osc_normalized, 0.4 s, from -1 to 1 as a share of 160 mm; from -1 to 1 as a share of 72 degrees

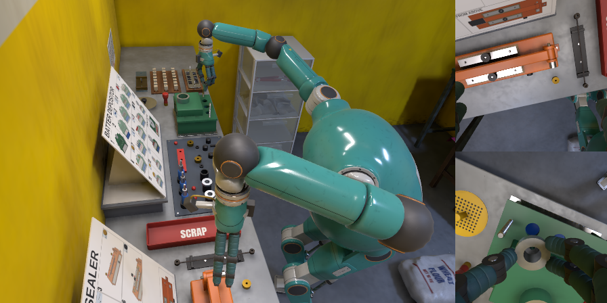R 559 -476 170, -1 -1 -100, -68 74 0, 26, tips 0 -22 145, 12 21 146, -12 21 146. L 394 464 301, 0 0 -100, 0 -100 0, 126, tips 0 75 145, 12 -74 147, -12 -74 147. Base. Camera 397 858 862, 2 -78 -63, -99 -8 7

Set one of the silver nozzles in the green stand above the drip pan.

[0.014, 0.016, -0.265, 0.000, 0.000, 0.000, 0.82, 0.000, 0.000, 0.000, 0.000, 0.000, 0.000, 0.000, 0.000, 0.000, 0.000, 0.000, 0.000, 0.000, 0.000, 0.000, -1.00, 0.000, 0.000, 0.000, 0.000, 0.000, 0.000, 0.000, 0.000, 0.000, 0.000, 0.000, 0.000]
